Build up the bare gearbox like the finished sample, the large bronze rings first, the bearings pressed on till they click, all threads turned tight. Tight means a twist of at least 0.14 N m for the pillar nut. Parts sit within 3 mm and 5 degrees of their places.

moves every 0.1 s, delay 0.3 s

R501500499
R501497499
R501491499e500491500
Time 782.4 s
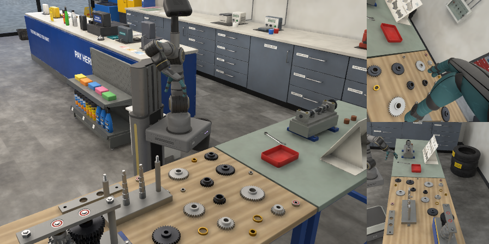C524 R491633630500600500586500450081t513490603i518589604m503590605e489611711

R500482499e500482500
R500473499e500475499
R500470500e500474498
R501471500e500475499
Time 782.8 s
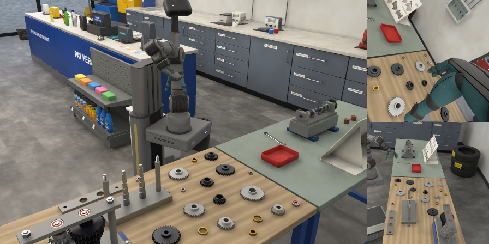C524 R491631630500600500586500450081t513490603i518589604m503590605e490611710

R501474499e500475500
R501476499e500475500
R501480499e500475501
R501487499e500481502
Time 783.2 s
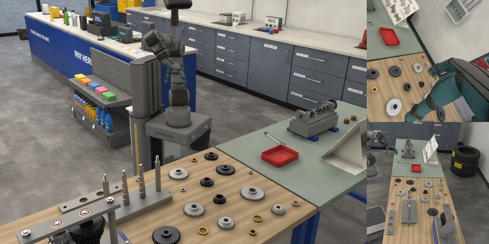C524 R491621630500600500586500450081t513490603i518589604m503590605e490602710

hold
hold
hold
hold
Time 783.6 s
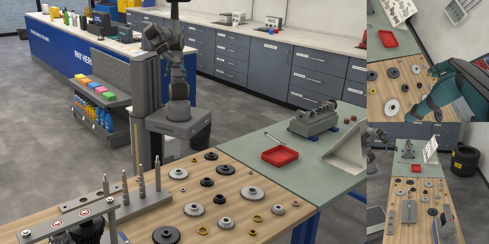C524 R491614630500600500586500450081t513490603i518589604m503590605e490593710

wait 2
Ri499500500m500492500
Ri497500500m500471494
Ri496500500m501453476
Ri496500500m502457463
Rm502475466
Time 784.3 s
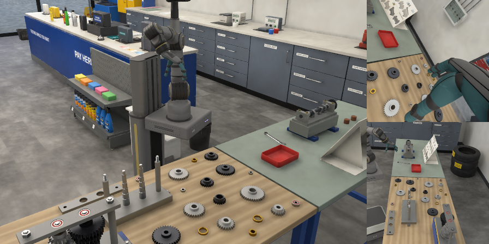C524 R491614630500600500586500450081t513490603i517589604m503585605e490592711

hold
Rm500498493
Rm500499495
R502501500
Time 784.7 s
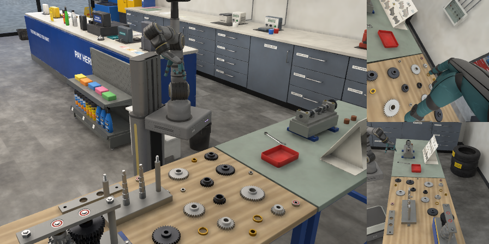C524 R491614630500600500586500450061t513490603i513588604m505538569e490592711

R507504500501501500500
R516509500502502499500t500504501i500496501
R528517500503504498500t500508501i500491498
R539524501504506498500t500511497i500488492
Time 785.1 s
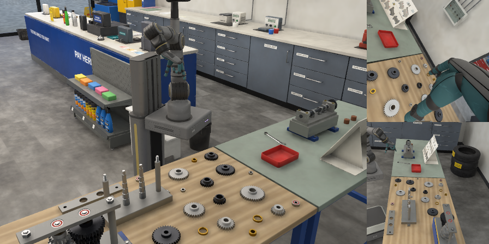C524 R491614630500600500586500449060t513489603i513588604m505536563e489592711

R547530502504507497500t500513491i500490490
R552533502505508497500t500512487i500492487
R554535502505508496500t500511494i500497500
R555536502505508496500t500498499i500501499
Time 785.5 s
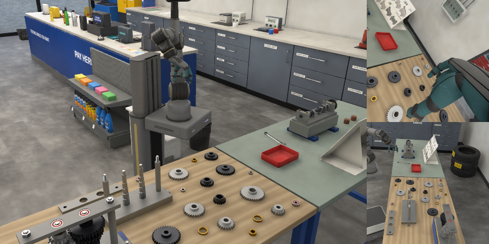C524 R501621630502600504583500445044t513499603i513575601m505536562e489593714

R554536502505508496500t500501497i500499497
R554536503504508495500t500506499i501491497m500500499
R554535502504508495500t500498499i500501499m500501500
R555535502504508495500t500500497i500501498m500500501
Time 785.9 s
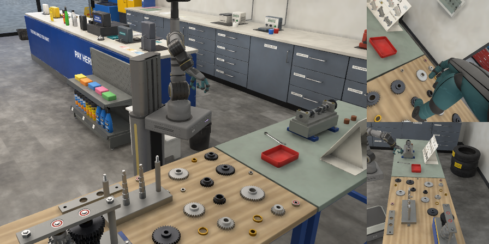C524 R521634632507599510577501437033t513508596i513571596m505536562e489593719

R555535502504509495500t500507497i500495497m500500499
R554536502504509495500t499499498i499501499m500499500
R554536502504509495500t500499499i500501500m501500500
R554536502504508495500m500500501
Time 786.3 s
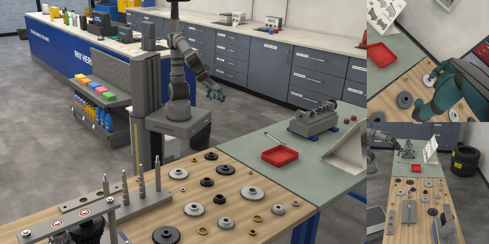C524 R540646633514598514571500429031t513509593i513569592m505537563e490593717

R555536502504508494500t500499499
R554536502504508494500
R554536503503509494500
R555536503503509494500
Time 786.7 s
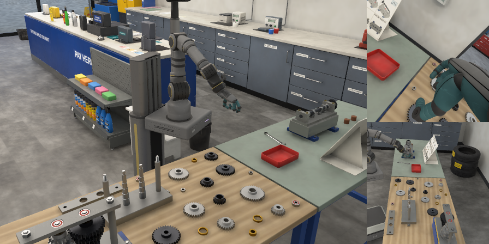C524 R560659634521596518563501422030t513510591i513569592m505536562e494592710

R555536502503509494500
R555536502503508494500
R555536502503508494500
R555536503502508494500
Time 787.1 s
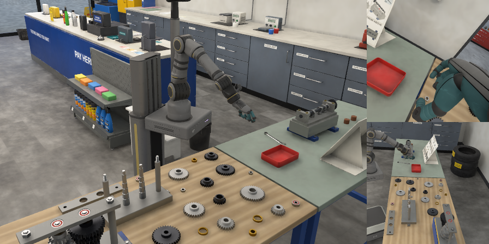C524 R579672636529594519554501416030t513510591i513569592m505536563e500593699

R555536503502509494500
R555536502502509493500
R554536502502509493500
R553537502502509494500
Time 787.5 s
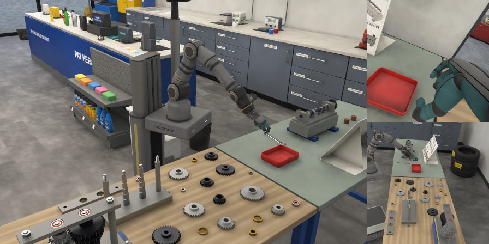C524 R599685637537591520546501411030t513510591i513569592m505536563e513598688

R554537502501508494500
R553536502501508494500
R549533502501508494500
R543528502501507494500
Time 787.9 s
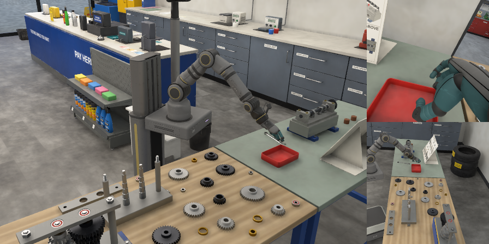C524 R619698638546587519536501407030t513510591i513569592m505536563e532608687

R532521502500505495500
R521514501500503497500
R511507500
hold
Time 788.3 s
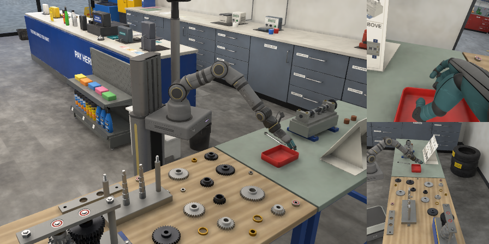C524 R636710639553583516528501404030t513510591i513569592m505536563e548624691

hold
hold
hold
hold
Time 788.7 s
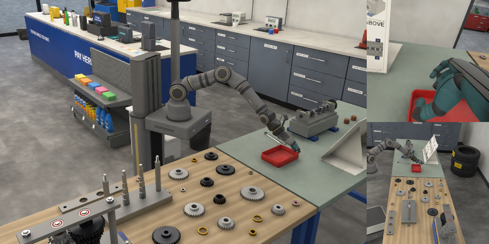C524 R640712640555582515526500403030t513510591i513569592m505536563e552631694

R499499498
hold
R499499498
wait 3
B500495496
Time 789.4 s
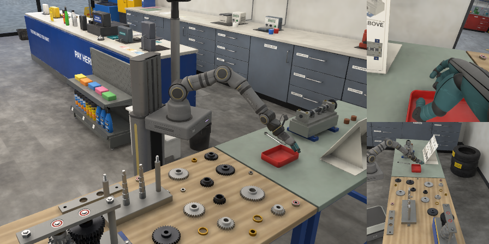C524 R640712639555582515526500403030t513510591i513569592m505536563e552631693

B501485487
B501471475
B501458464
B500448455
R499499499 B500441449
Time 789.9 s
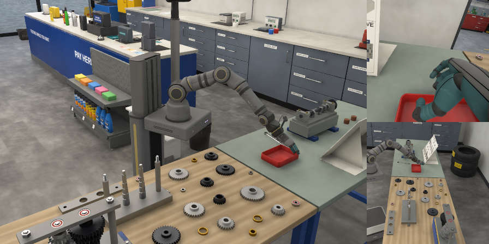C524 R637712632555582513523500403030t513510591i513569592m505536563e551631690

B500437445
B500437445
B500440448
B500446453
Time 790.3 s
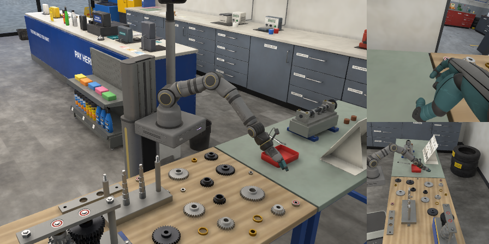C524 R612712592557582506510500401030t513510591i513569592m505536563e536631664

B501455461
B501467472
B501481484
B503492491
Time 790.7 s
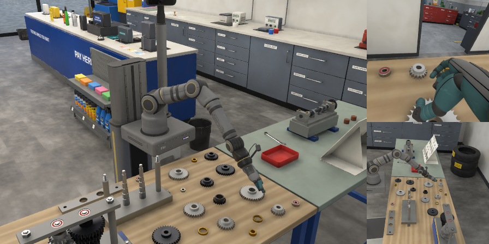C524 R580712553557582498495501400030t513510591i513569592m505536563e515631635

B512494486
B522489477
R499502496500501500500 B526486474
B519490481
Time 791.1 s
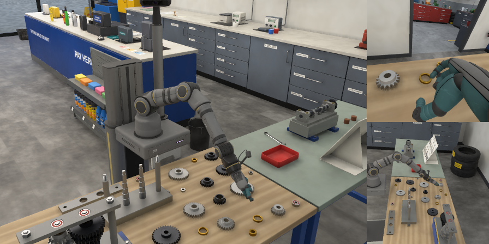C524 R569712542557582495491500400030t513510591i513569592m505536563e505631624

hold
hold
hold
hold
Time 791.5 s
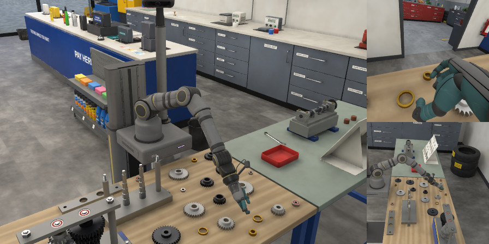C524 R563713524556582491484500401030t513510591i513569592m505536563e505631611

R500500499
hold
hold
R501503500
